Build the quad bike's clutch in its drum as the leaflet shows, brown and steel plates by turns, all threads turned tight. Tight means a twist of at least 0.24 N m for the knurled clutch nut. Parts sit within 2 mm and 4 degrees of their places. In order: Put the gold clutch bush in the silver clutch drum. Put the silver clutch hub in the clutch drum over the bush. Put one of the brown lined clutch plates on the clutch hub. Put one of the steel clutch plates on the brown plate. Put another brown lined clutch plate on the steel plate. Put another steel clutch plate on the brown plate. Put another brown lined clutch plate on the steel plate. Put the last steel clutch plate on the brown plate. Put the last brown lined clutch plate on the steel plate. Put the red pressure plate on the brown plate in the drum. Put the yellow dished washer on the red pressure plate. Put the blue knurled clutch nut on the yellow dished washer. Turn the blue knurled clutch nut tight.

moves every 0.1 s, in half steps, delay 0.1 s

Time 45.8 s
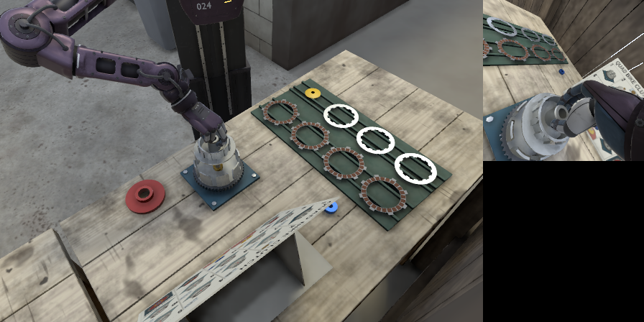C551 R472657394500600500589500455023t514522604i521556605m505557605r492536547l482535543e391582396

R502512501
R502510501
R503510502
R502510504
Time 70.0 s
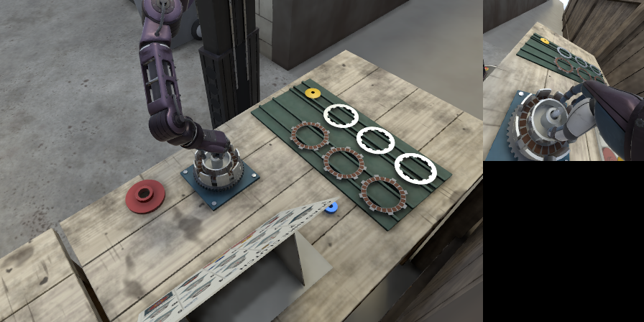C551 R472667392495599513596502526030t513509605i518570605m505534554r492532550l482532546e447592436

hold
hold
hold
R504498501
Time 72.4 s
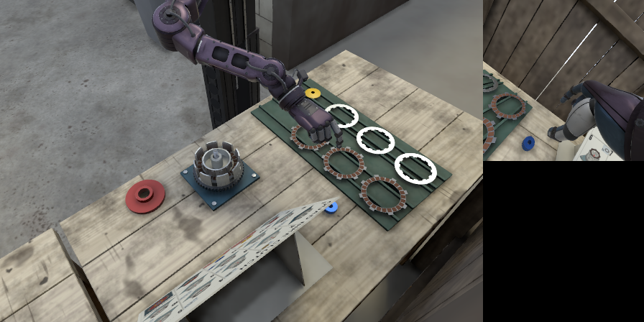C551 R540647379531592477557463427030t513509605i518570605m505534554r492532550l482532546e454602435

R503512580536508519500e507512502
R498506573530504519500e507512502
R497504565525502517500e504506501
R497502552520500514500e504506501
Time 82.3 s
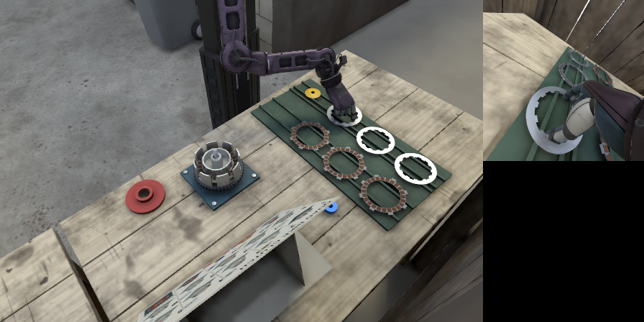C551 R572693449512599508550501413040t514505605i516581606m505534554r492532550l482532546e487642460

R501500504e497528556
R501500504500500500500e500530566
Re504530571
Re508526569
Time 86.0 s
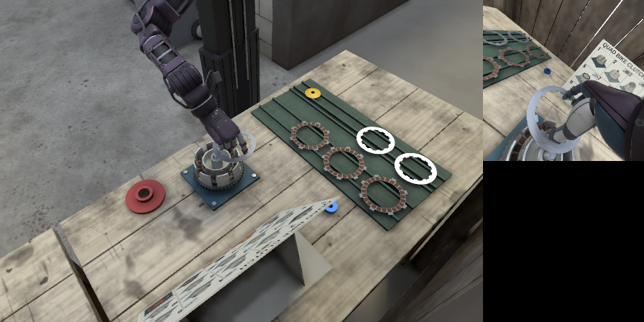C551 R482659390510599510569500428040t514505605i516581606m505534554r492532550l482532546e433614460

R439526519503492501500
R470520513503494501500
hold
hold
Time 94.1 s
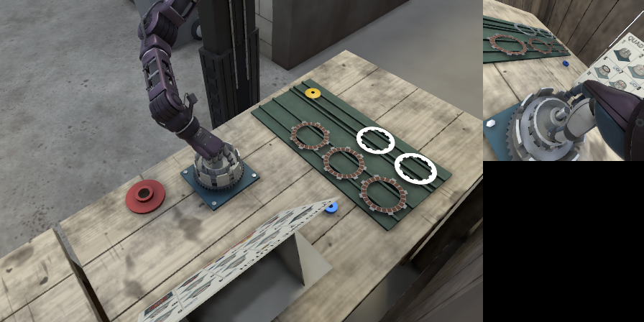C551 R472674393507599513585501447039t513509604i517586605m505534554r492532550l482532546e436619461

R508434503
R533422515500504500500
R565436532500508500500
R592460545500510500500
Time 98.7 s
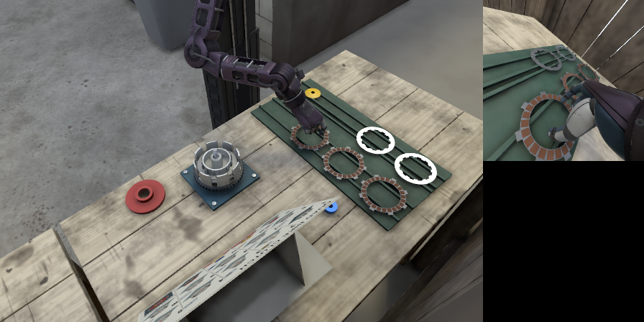C551 R542686426509599512574501433031t513509604i518570605m505534554r492532550l482532546e462642469

R497528505498526499500
R498532506500522500500
R501522503
R502516501
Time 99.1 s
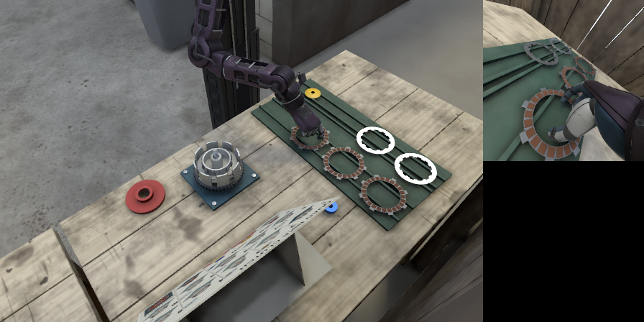C551 R542691426511599511565501424031t513509604i518570605m505534554r492532550l482532546e464645474

R502510501
R502506501500502500500
hold
hold
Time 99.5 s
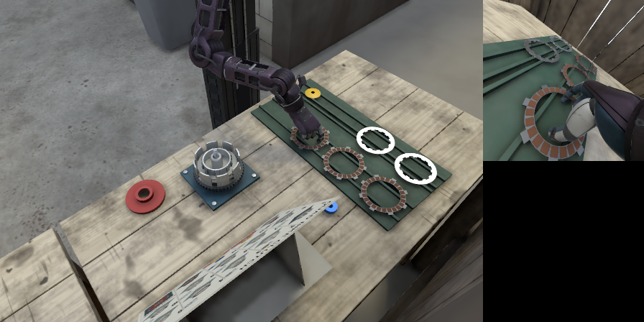C551 R542693426511599511564501424031t513509604i518570605m505534554r492532550l482532546e465645475

hold
Rt500488500i499508500
hold
Ri500507500
Ri500505500
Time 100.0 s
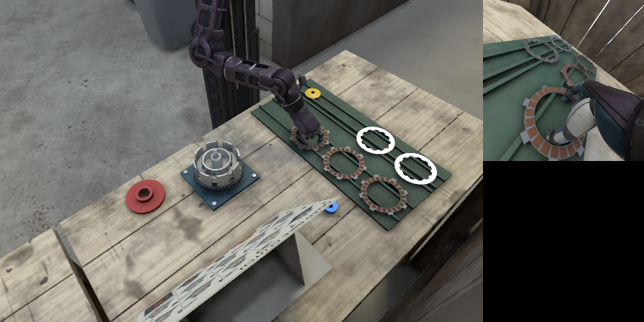C551 R542693426511599511564501423042t513501605i517576605m505534554r492532550l482532546e465645475

Rt499493499i501506500
Rt499490498i501508499
Rt498486497i501511498
Rt498483496i501514497
Rt499481495i500517496
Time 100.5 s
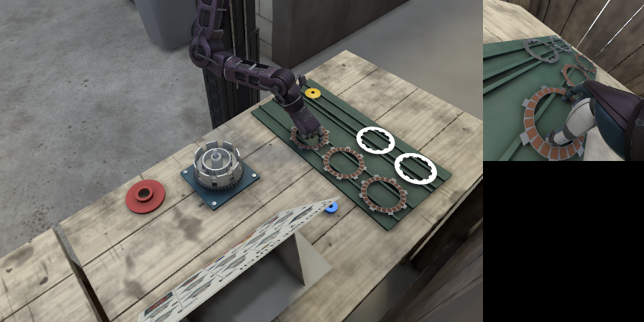C551 R542693426511599510564501423042t513500605i518576606m505534554r492532550l482532546e465645475

Rt500480494
hold
hold
R500466500
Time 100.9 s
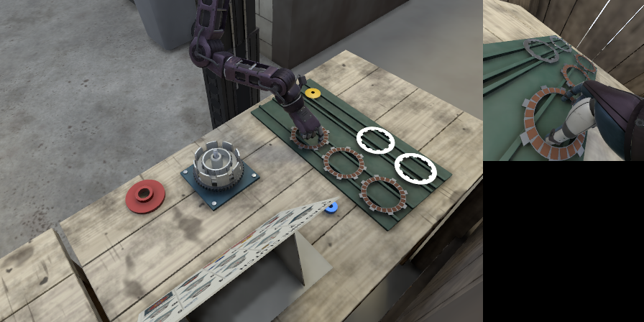C551 R542693426511599510564501423043t513500606i517576606m505534554r492532550l482532546e465645475

R496430500500502500500
R479406491500506500500
R459406483500510500500
R436414470499510502500
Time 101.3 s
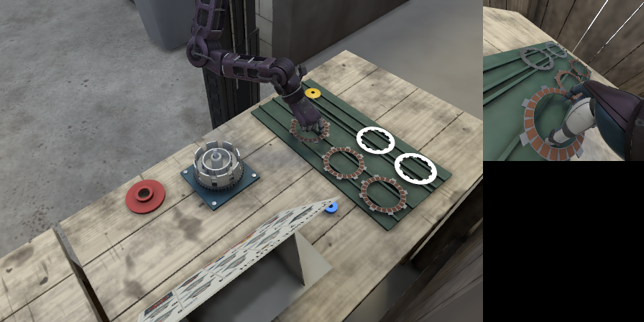C551 R541682425511599510563501422043t513499605i517575606m505534554r492532550l482532546e463644473

R421428463499510502500
R410444458502510501500
R404454457502510501500
R401462455500510500500
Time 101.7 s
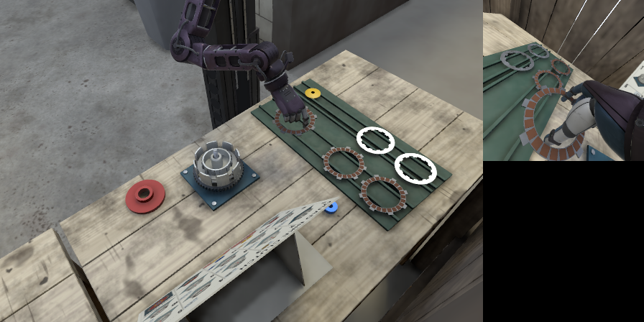C551 R526667419512599509557501418043t513499605i517575606m505534554r492532550l482532546e451637469

R399470454500508500500
R399476454500508500500
R397480452499508502500
R396486451499510502500
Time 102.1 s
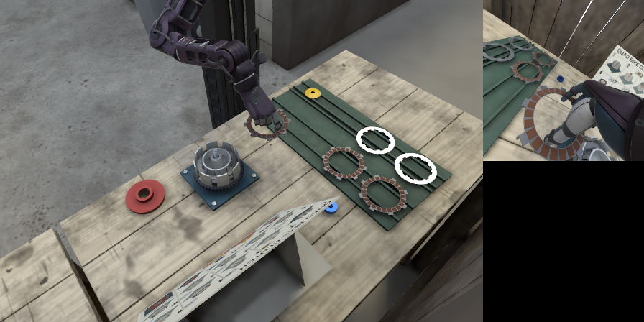C551 R505661409513599509552501415043t513499605i517575606m505534554r492532550l482532546e438628470

R396492451499510502500
R397500452501512503500
R402506453501512503500
R420518462500514500500
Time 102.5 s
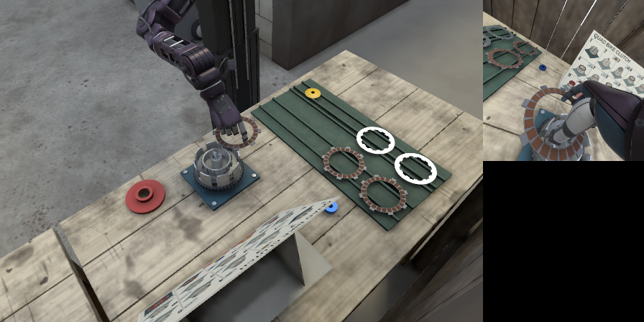C551 R484659400513599508547501411043t513499605i517575606m505534554r492532550l482532546e431622472

R443524475500512500500
R472520489499508502500
R491506496499504502500
hold
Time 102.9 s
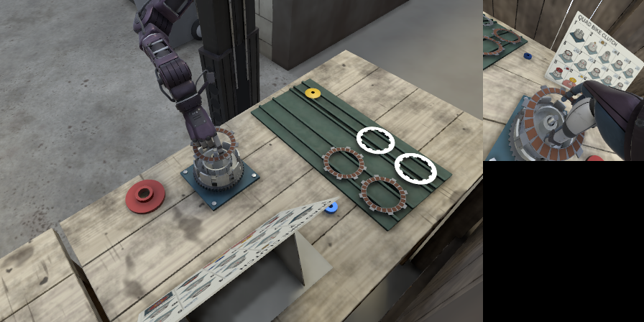C551 R471663394514599507540501408043t513499605i517575606m505534554r492532550l482532546e430621473

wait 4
R504500500
hold
hold
R504498500
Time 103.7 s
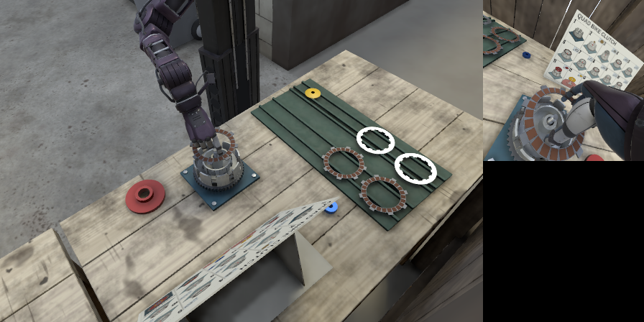C551 R471663393513599507539501408043t513499605i517575606m505534554r492532550l482532546e430621473

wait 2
R503518499496498502500
R506538499494498506500
R506552499
R504548500496500502500
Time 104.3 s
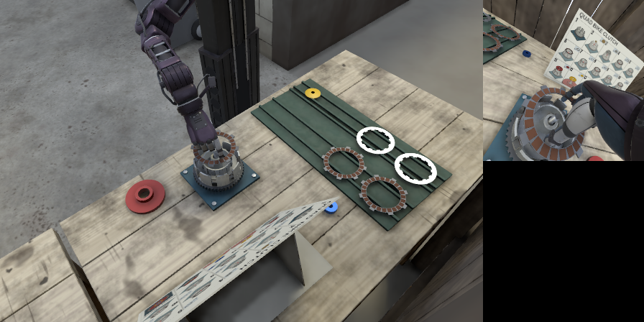C551 R472666393512599505540500408043t513499605i517575606m505534554r492532550l482532546e431622474

R502534501
R502518501
R502508501
hold
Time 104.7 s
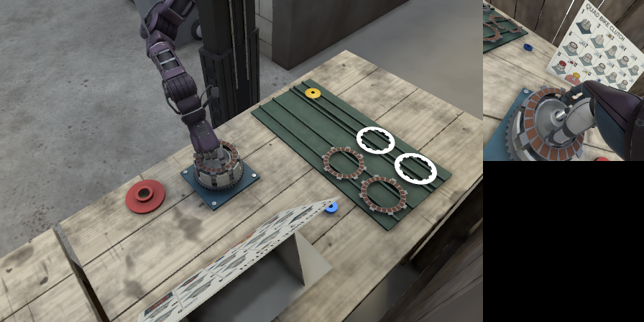C551 R472674393511599503540499408043t513499605i517575606m505534554r492532550l482532546e433625474

hold
hold
R502498501502500501500
R502498501503500502500
hold
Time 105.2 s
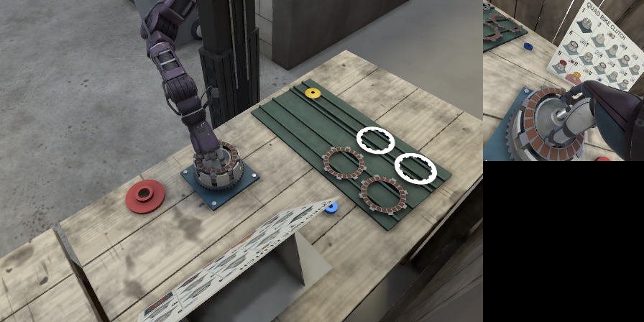C551 R472674393510599504540500408043t513499605i517575606m505534554r492532550l482532546e433625474

hold
Rt500501499i501496499
Rt498509499
Rt497509499
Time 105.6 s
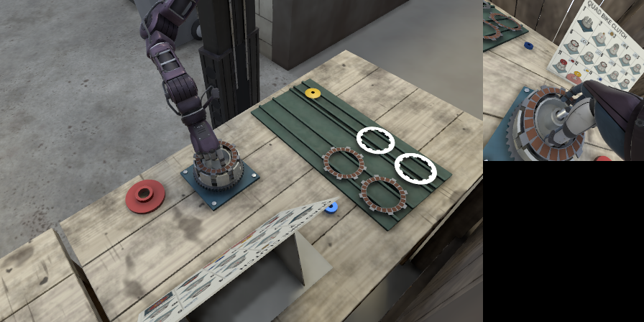C551 R472674393510599505540501408043t513499605i518574606m505534554r492532550l482532546e433625474

Rt499507500
R502500501t501502500
hold
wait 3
R502466501
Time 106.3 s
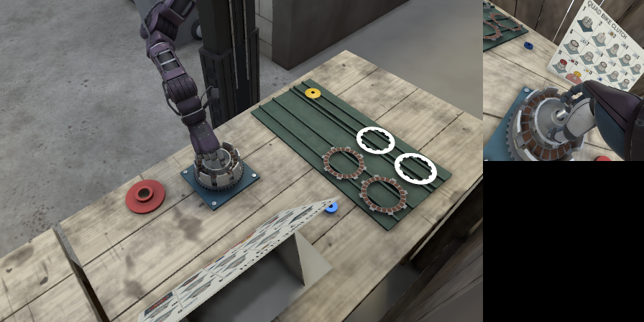C551 R472674393510599505540501408033t512507605i518571605m505534554r492532550l482532546e433625474

R504430500
R516402498
R530398494500496500500
R557406485501494498500
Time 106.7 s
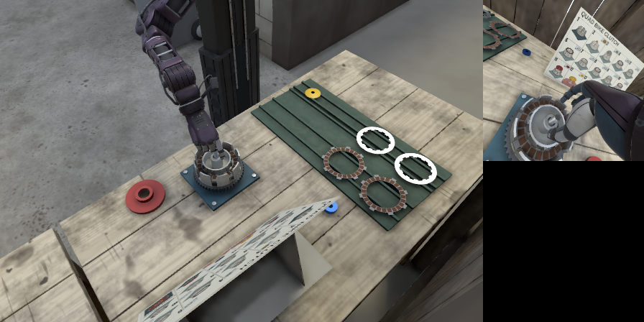C551 R473663393510599505540500408033t512507605i518571605m505534554r492532550l482532546e431621472

R581424478
R601442477501496498500
R608456477500496500500
R612468482500496500500
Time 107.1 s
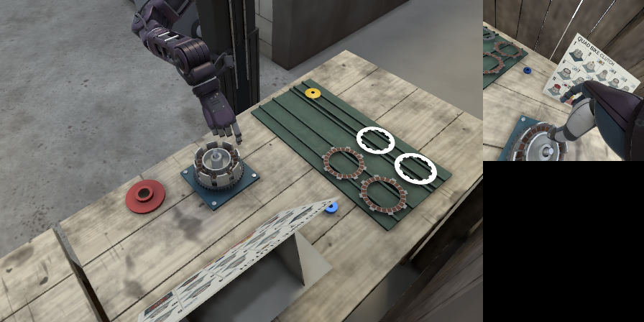C551 R487647389511599506543500410033t512507605i518571605m505534554r492532550l482532546e433615461

R616478487501496498500
R617488492501496498500
R618494498501496498500e570498443
R618502505499496497500e574506452
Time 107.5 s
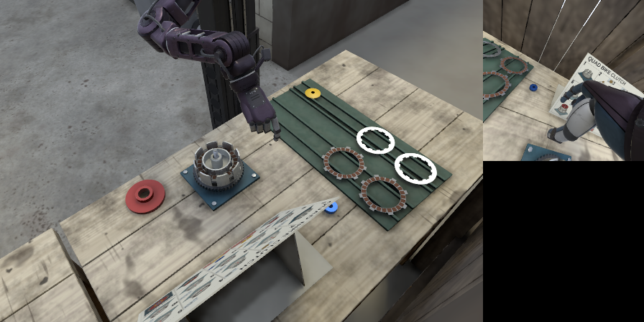C551 R509643386510599507545501411033t512507605i518571605m505534554r492532550l482532546e443610447

R620508513499496497500e579516463
R617514521499496497500e579518470
R617520528499496497500e583526478
R614528533499496497500e579526485
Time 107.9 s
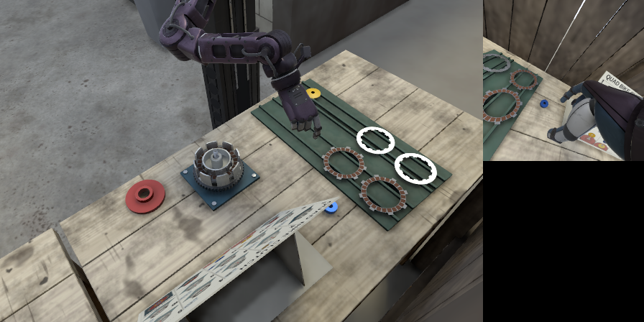C551 R532644387510599507547501412033t512507605i518571605m505534554r492532550l482532546e458612438

R608534539501496498500e579526492
R604542546501496498500e577532502
R599548550499496497500
R593556551498496499500
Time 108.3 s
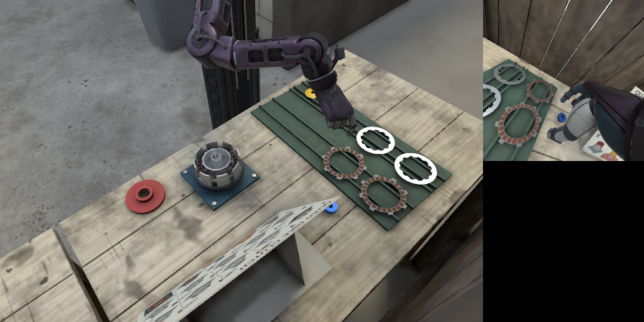C551 R553650394511599508549502413033t512507605i518571605m505534554r492532550l482532546e474617436

R586562551498496499500
R576572549500496500500
R568580546501496498500
R555592540501496498500
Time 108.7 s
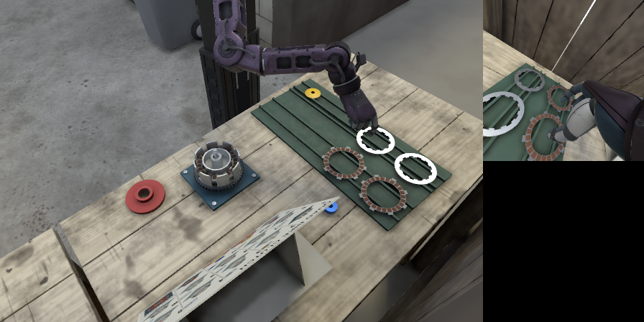C551 R570663403511599508551501414033t512507605i518571605m505534554r492532550l482532546e489626441

R541598532499496497500
R525590521498496499500
R511570512
R502540504
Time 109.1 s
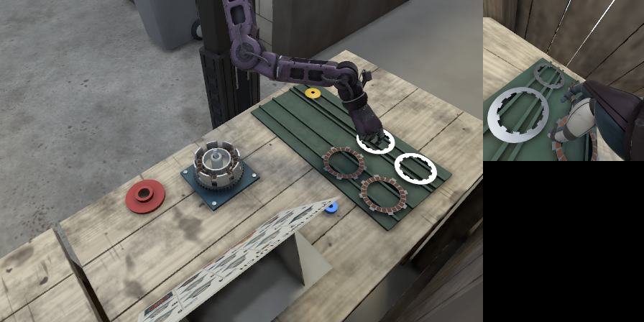C551 R579681410512599509554502416033t512507605i518571605m505534554r492532550l482532546e498632448

hold
hold
hold
hold
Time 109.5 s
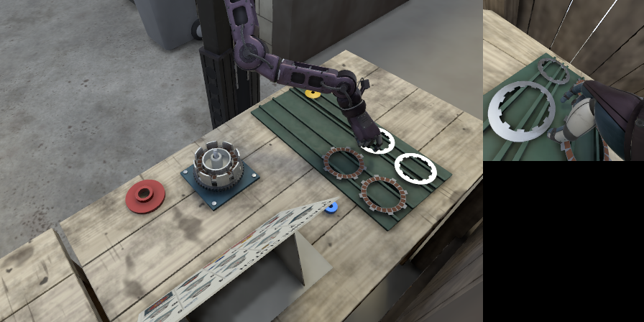C551 R580686410512599509554501416033t512507605i518571605m505534554r492532550l482532546e499633450

hold
R498498503
hold
R498498503
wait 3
R499510502
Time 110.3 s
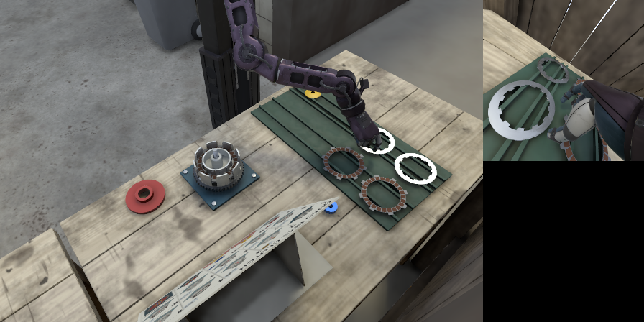C551 R579686410512599509554501416033t512507605i518571605m505534554r492532550l482532546e499633450

R499522502
R499530502
R501526503
R501518503
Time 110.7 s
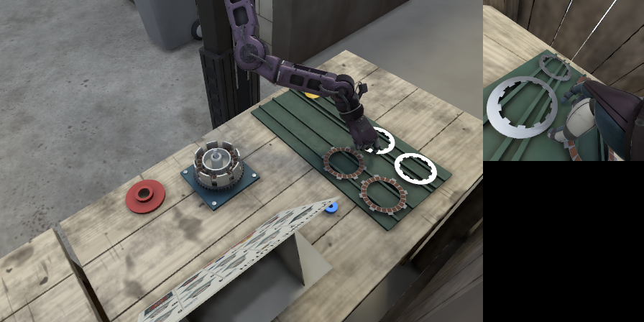C551 R579691410511599509554501416033t512507605i518571605m505534554r492532550l482532546e499634451

R501510503
R501504503
R504502505
R507500507
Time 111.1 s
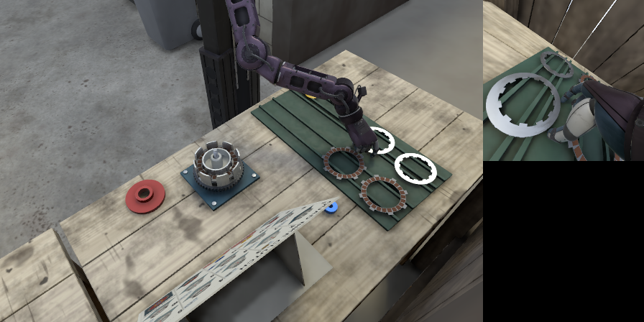C551 R579693410512599509554501416033t512507605i518571605m505534554r492532550l482532546e500634452

R511498509
R513498513
R513498513
hold
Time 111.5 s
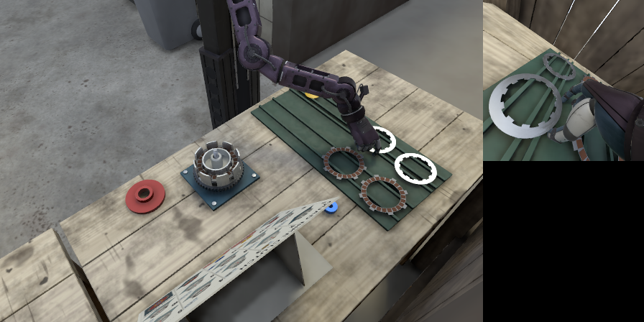C551 R581693412512599509554501416033t512507605i518571605m505534554r492532550l482532546e502635453

hold
R497492501
R497482501
R502472504
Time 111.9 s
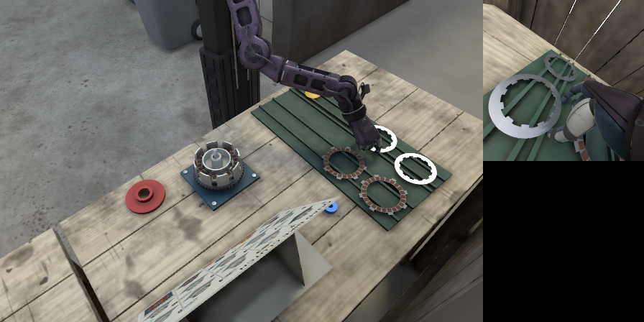C551 R582692412512599509554501416033t512507605i518571605m505534554r492532550l482532546e502635453

R512468510500498500500
R526476522500494500500
R540488533500490500500
R549496539500490500500
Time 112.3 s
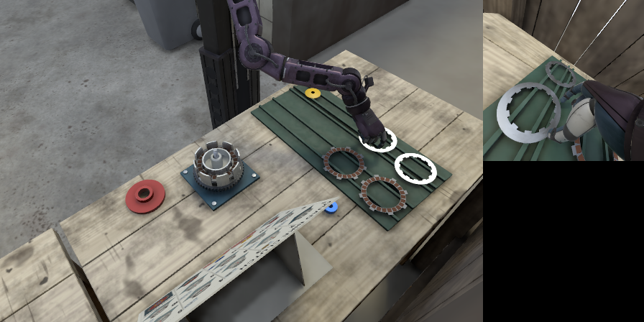C551 R585687414511599509556501417033t512507605i518571605m505534554r492532550l482532546e503634452

R546496535500490500500
R530498524
R512498510
hold
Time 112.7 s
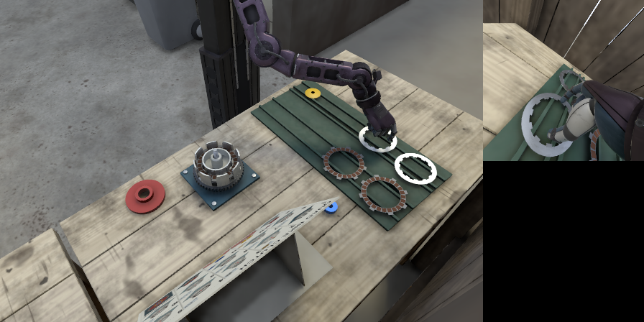C551 R593687420511599510561501420033t512507605i518571605m505534554r492532550l482532546e509634454

hold
hold
R500512504
R501524506
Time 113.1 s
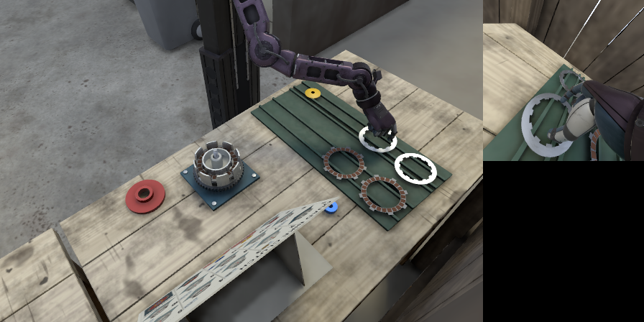C551 R593687420511599510561501420033t512507605i518571605m505534554r492532550l482532546e509634454

R500528504
R501520503
R499514502
R502508501
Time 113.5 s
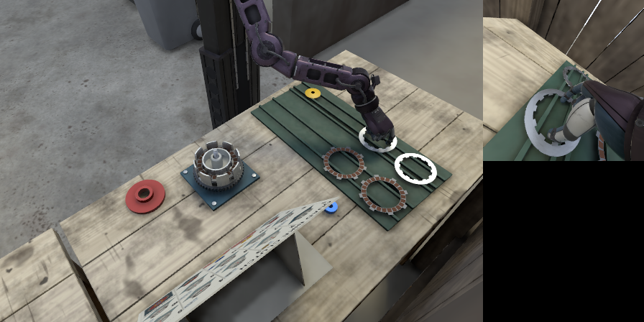C551 R593692420511599510561501421033t512507605i518571605m505534554r492532550l482532546e511634456

R502504501
R501500503
hold
hold
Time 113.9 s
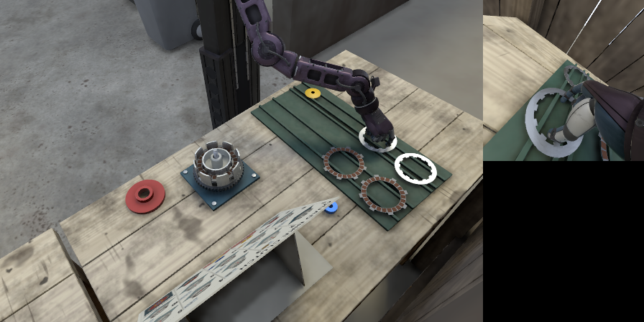C551 R593693420511599510561501420033t512507605i518571605m505534554r492532550l482532546e511634456

hold
Rt500489500i500508500
hold
Ri499507500
Rt501492499i499507500
Rt501489498i499509499
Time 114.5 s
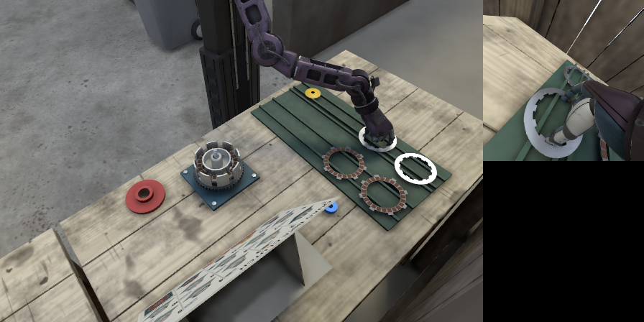C551 R593693420511599510561501420042t512501605i518576606m505534554r492532550l482532546e511635456

Rt502489498i500513498
Rt502491498i500517496
Rt502495498i501516496
Rt501498498i501512497
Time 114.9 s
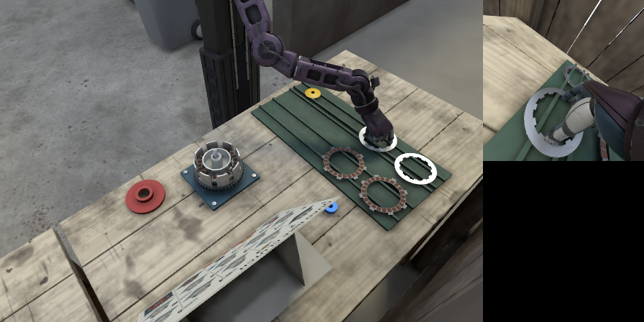C551 R593693420511599510561501420042t514501606i517578607m505534554r492532550l482532546e511635456

hold
hold
hold
hold
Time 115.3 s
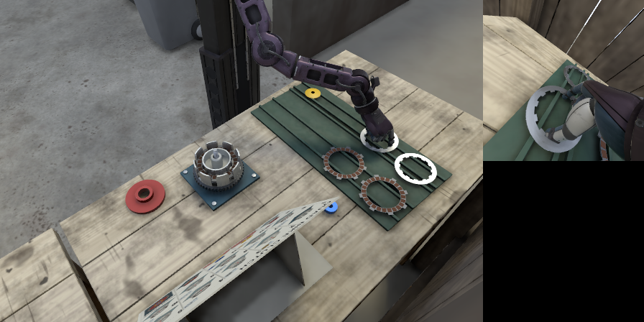C551 R593693420511599510561501420040t516506605i517582606m505534554r492532550l482532546e511634456

R499466502
R494432501500502500500
R472410496500508500500t496487499i500501499
R444414490500510500500t493480497i501504498
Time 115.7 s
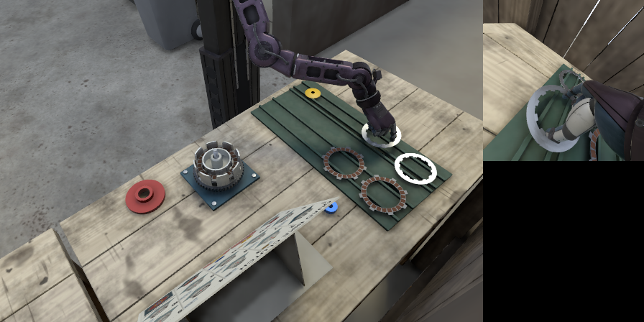C551 R592685420511599510560501420040t515506605i517582606m505534554r492532550l482532546e509634455

R419426486500510500500t492477494i501507497
R404440483502510501500t494475491i501508497
R395452482502510501500t498480492i501513497e401486472
R393460481502508501500t503488496i501517497
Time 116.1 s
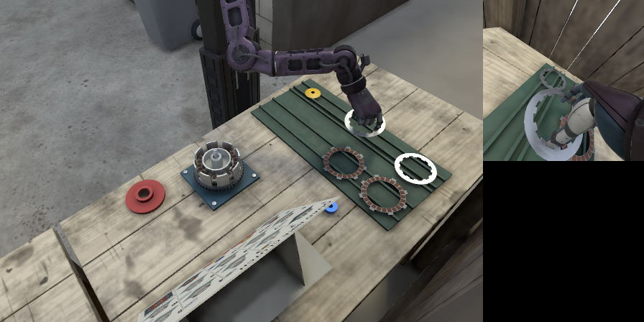C551 R576671416512599509554501416045t509495605i517571606m505534554r492532550l482532546e494634450

R392466480502506501500
R390472479502506501500
R388476478500506500500
R385478478500508500500
